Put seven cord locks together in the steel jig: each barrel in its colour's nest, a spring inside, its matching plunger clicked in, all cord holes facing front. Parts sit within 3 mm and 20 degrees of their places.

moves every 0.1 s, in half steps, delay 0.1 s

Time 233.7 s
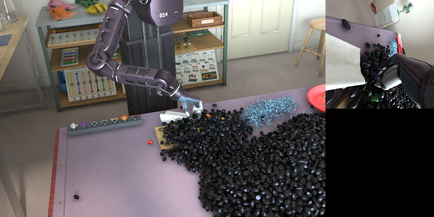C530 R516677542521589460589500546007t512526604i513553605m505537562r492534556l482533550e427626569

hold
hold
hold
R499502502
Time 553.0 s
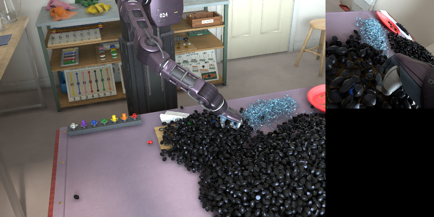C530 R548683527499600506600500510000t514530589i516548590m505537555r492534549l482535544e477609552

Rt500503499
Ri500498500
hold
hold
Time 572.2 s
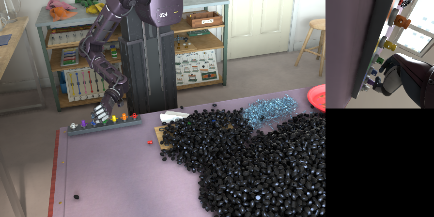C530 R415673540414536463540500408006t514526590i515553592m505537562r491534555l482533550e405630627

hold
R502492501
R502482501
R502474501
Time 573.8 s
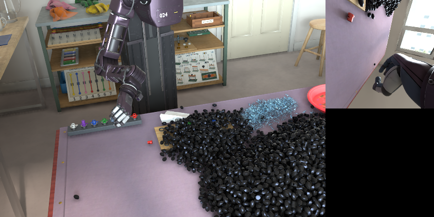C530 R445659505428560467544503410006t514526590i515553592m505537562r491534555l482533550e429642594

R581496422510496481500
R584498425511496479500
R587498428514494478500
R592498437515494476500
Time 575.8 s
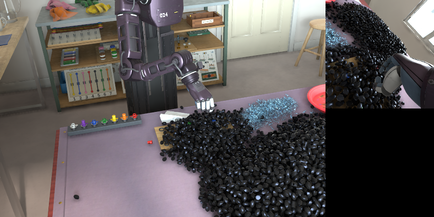C530 R525659527506600505560500420006t514526590i515553592m505537562r491534555l482533550e454638576

R516524548507498490500e476504510
R508518523504498495500
hold
hold
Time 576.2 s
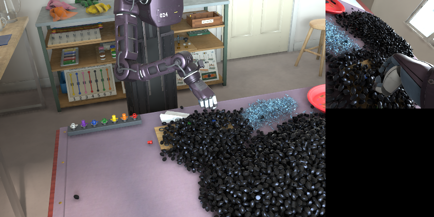C530 R528662533511599509561500421006t514526590i515553592m505537562r491534555l482533550e451639577

hold
hold
hold
R499500502
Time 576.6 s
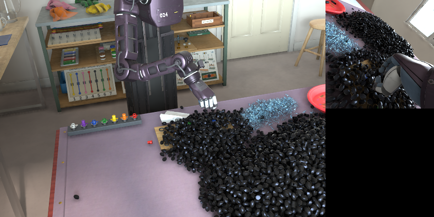C530 R528662533511599509561500421006t514526590i515553592m505537562r491534555l482533550e451639577

hold
hold
hold
Rt501499501i500501501
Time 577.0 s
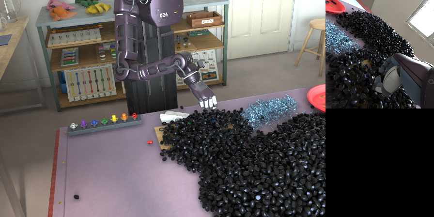C530 R528663533511599509561500421006t514526590i515553592m505537562r491534555l482533550e451639577

Rt501495506i499507508
Rt500482513i498520513
Rt499471513i498529511
Rt500471507i499525504
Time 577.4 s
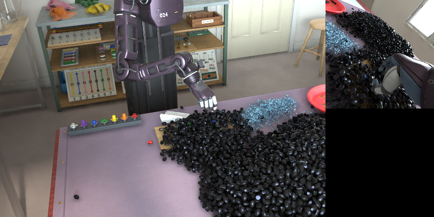C530 R528663533511599509561500421033t515510603i512573605m505537562r491534555l482533550e451639577

Rt498481501i500516499
Rt499490498
hold
hold
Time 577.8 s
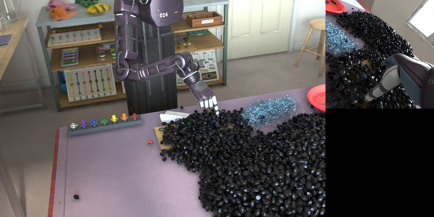C530 R528663533511599509561500421060t513490603i512587604m505537562r491534555l482533550e451639577

hold
hold
hold
hold
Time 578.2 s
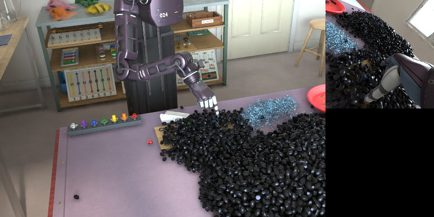C530 R528663533511599509561500421061t513489603i512587604m505537562r491534555l482533550e451639577

hold
hold
hold
hold
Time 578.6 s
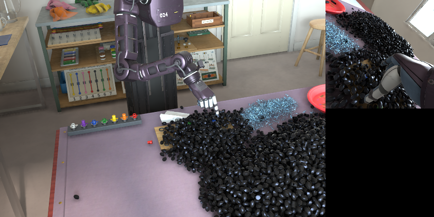C530 R528663533511599509561500421061t513489603i512587604m505537562r491534555l482533550e451639577

hold
hold
hold
hold
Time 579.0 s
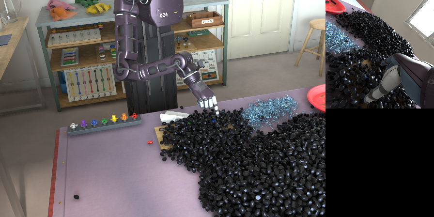C530 R528663533511599509561500421061t513489603i512587604m505537562r491534555l482533550e451639577

hold
hold
hold
hold
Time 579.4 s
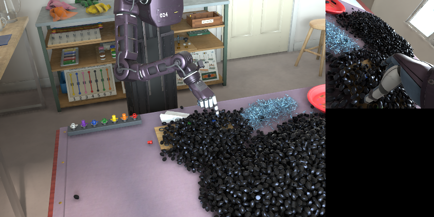C530 R528663533511599509561500421061t513489603i512587604m505537562r491534555l482533550e451639577

hold
hold
hold
hold
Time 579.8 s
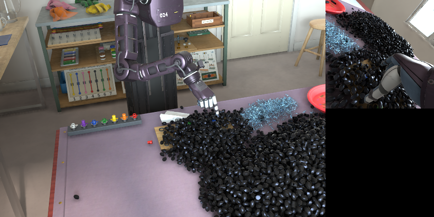C530 R528663533511599509561500421061t513489603i512587604m505537562r491534555l482533550e451639577

hold
hold
R514510508500512500500t499514502i500492501
R527522514500522500500t499517502i500488501
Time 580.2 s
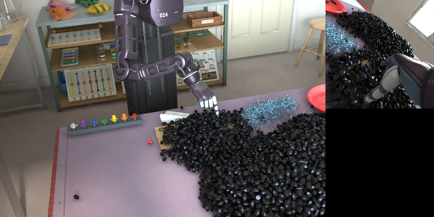C530 R528663534511599508559500419057t513491604i512585605m505537562r491534555l482533550e452639578

R536530517500528500500t499515501i500488500
R537530516500530500500t500510500
R535530515498530499500t500510499i500493499e538510523
R531528513498526499500t500512500i500488500e528502510
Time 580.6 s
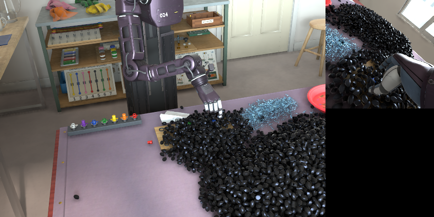C530 R536670537513599506540500408031t512511604i512570605m505537562r491534555l482533550e461642584

R520524509497516501500t500511500i500488500e514498497
R507516503500506500500t500510500i500488500e501496492
R494508499500502500500t500509500i500488500e490498493
R486502498t500510500i500490500
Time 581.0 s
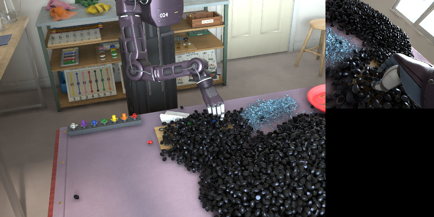C530 R537673537513599505535500406013t512522605i512557606m505537562r491534555l482533550e462642583

R481500498t501504499i501495499m500500499l501500499
R482500497t500502500i500497500m500499500l501500500
R480500496t500502499i500496499e477498492
R480502496t500505499i501494499m500500498r500500498l500500499e475496487
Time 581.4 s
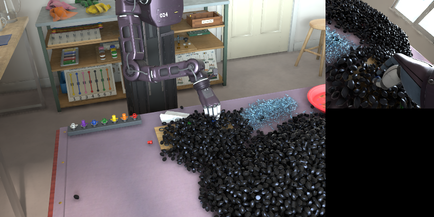C530 R534673536513599505535500406004t513527604i513551605m505536562r491534555l482533550e458642583

R481502498t500501500i500499500m500501500r500500501l500500501
R484502497t500504499i501496499m500500499r500500499l500500499
R486502498t500499500i500501500m500500501r500500501l500500501
R486502498t499499501i499502501
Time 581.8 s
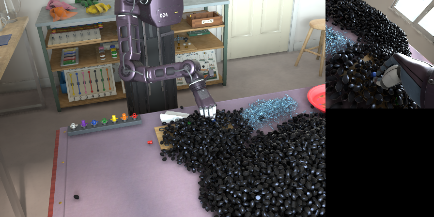C530 R530674535513599505535500406000t513530603i514546604m505537561r491534555l482533549e454641582

R484502497i499504501
R486500498t499495501i499506501
R494490498t500495500
R501480498500498500500t500495500i500505500
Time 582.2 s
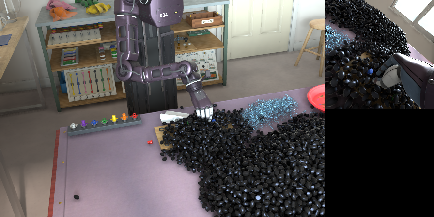C530 R527673535513599505535500406006t512526605i513552606m505537562r491534555l482533550e451641582

R508480497502490496500i500502500
R510484496503480493500t500499500
R509488495504472491500t500501500
R509488495506470492500
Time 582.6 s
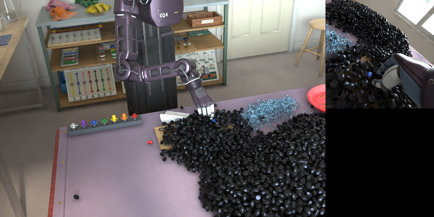C530 R529670534516598508546500411009t513524605i513554605m505537562r491534555l482533550e450639578

R509490495506472492500
R510490496504474491500
R508492497502484494500
hold
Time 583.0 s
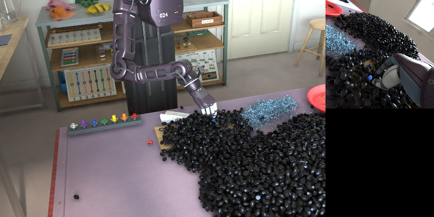C530 R530668533520597514560500420008t513525605i513554606m505537562r491534555l482533550e447636574

hold
hold
hold
hold
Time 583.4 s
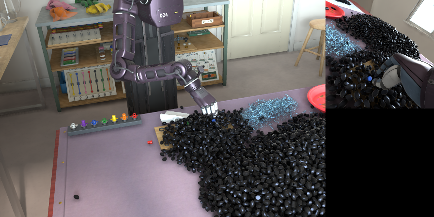C530 R530668533519597515560500420008t513525605i513554606m505537562r491534555l482533550e447636574

hold
hold
hold
hold
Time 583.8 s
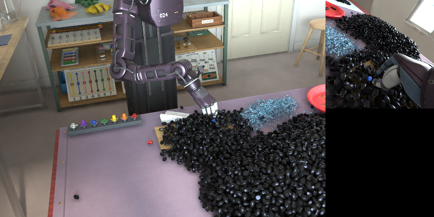C530 R530668533519597515560500420008t513525605i513554606m505537562r491534555l482533550e447636574

hold
hold
hold
hold
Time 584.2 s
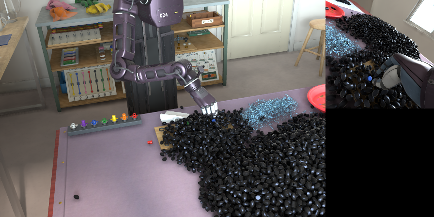C530 R530668533519597515560500420008t513525605i513554606m505537562r491534555l482533550e447636574

R502506505493486495500
R503510508485474489500
R505512509481468488500
R505512509479468487500
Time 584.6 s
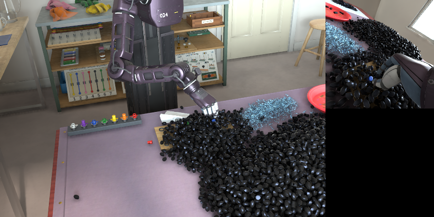C530 R531670534524597509573488432008t513525605i513554606m505537562r491534555l482533550e444636574

R505512509479468487500
R503512508481468488500
R504512506481466488500
R504512506481468488500
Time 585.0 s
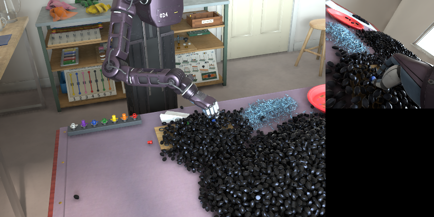C530 R532672535531595502585474454008t513525605i513554606m505537562r491534555l482533550e439633572

R503510503489480491500
R503508503
R503510503
R501510503
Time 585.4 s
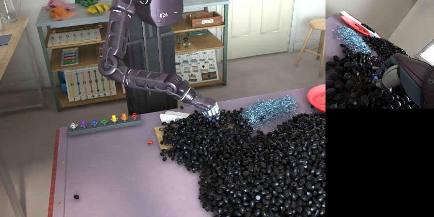C530 R533674535533594500586469460008t513525605i513554606m505537562r491534555l482533550e438632570

R499510502
R501508503
R501506503
hold
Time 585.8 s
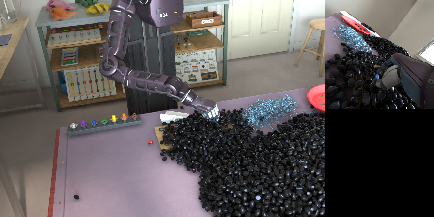C530 R533676535534594500586469460008t513525604i513554606m505537562r491534555l482533550e438632571

hold
R502502501499502502500
R500504500t500505500i500494500
hold
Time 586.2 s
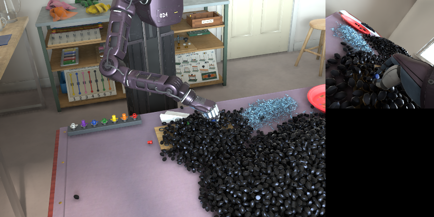C530 R533676535533594500586470459007t512526604i513553606m505537562r491534555l482533550e438632571

R500502500i500494500
hold
Rt500504499i501494498m500500499r500500499l500500499
hold
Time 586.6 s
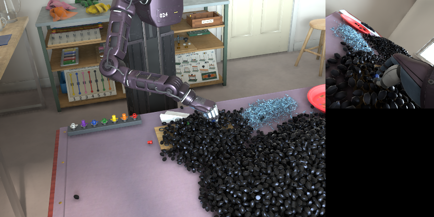C530 R532676535533594500586470459004t512528605i513550606m505537562r491534555l482533550e438632571

R502502501m500500498r500500498l500500498
Ri501495499
hold
hold
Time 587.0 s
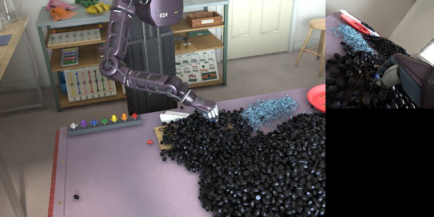C530 R533676535533594500586470459003t512528605i513550606m505537560r492534554l482533548e438632571

R500500500
R498496499
R496492500
R496488500
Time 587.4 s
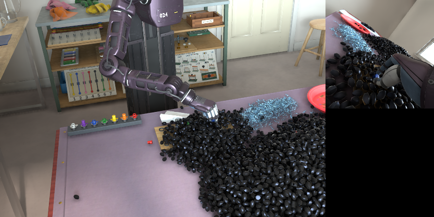C530 R532675535533594500586470459003t512528605i513550606m505537560r492534553l482533548e437632571

R497480501
R500474500
R500472500
R499472502
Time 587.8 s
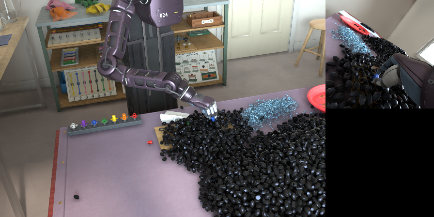C530 R531671535533594500586470459003t512528605i513550606m505537560r492534553l482533548e436631570

R501480503
hold
hold
hold
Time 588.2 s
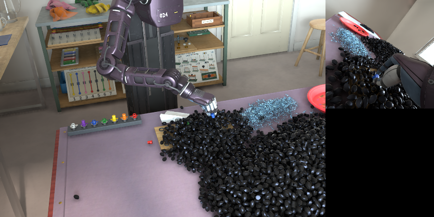C530 R531668535533594500586470459003t512528605i513550606m505537560r492534553l482533548e436631570

hold
hold
hold
hold
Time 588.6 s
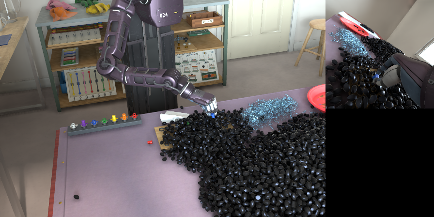C530 R531668535533594500586470459003t512528605i513550606m505537560r492534553l482533548e436631570

hold
hold
hold
hold
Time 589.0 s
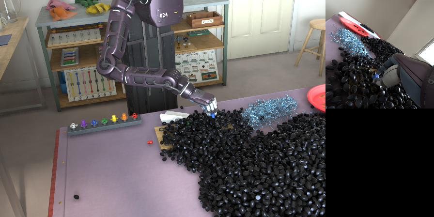C530 R531668535533594500586470459003t512528605i513550606m505537560r492534553l482533548e436631570

hold
hold
hold
hold
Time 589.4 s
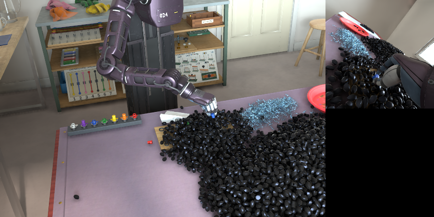C530 R531668535533594500586470459003t512528605i513550606m505537560r492534553l482533548e436631570

hold
hold
hold
hold
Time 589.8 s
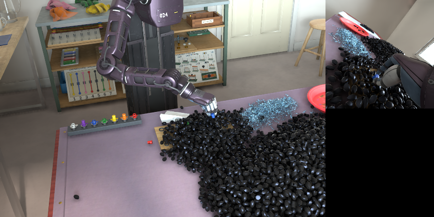C530 R531668535533594500586470459003t512528605i513550606m505537560r492534553l482533548e436631570

hold
hold
hold
hold
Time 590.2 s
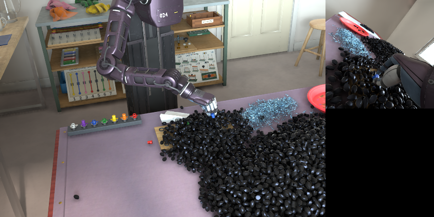C530 R531668535533594500586470459003t512528605i513550606m505537560r492534553l482533548e436631570

hold
hold
R499488502
R499476502
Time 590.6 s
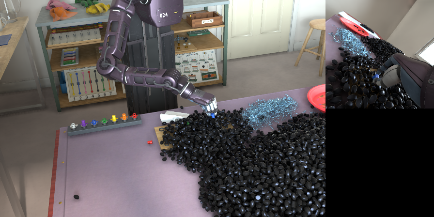C530 R531668535533594500586470459003t512528605i513550606m505537560r492534553l482533548e435631570

R493466501500504500500
R482464501501506503500
R457472504502512505500
R435480505502518505500
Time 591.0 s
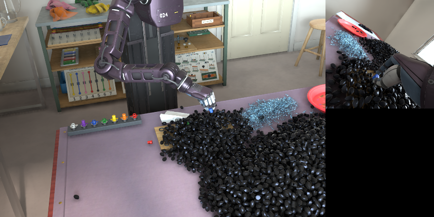C530 R527661535531595499585472455003t512528605i513550606m505537560r492534553l482533548e431629570

R414492509504522506500
R401496508505524509500
R397500506505524509500
R395500507505526509500
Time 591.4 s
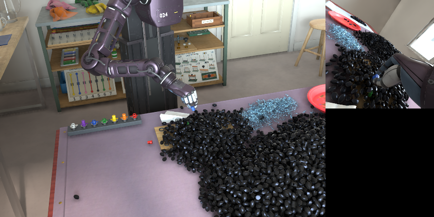C530 R508660536527596497577477441003t512528605i513550606m505537560r492534553l482533548e416626576

R393500507504526510500
R393500507504526510500
R393502507504526510500
R395502507505526509500
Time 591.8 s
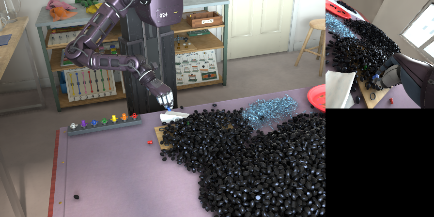C530 R485660537520598496566483427003t512528605i513550606m505537560r492534553l482533548e400616584

R395500507504526510500
R393500507504528510500
R394502505504528510500
R394502505504526510500
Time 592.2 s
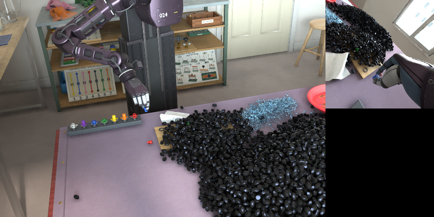C530 R461660539512599496550490414003t512528605i513550606m505537560r492534553l482533548e389605594

R394502505504526510500
R392502504504528510500e475476570
R391502506506528511500e486500583
R394502505506528511500e499522589
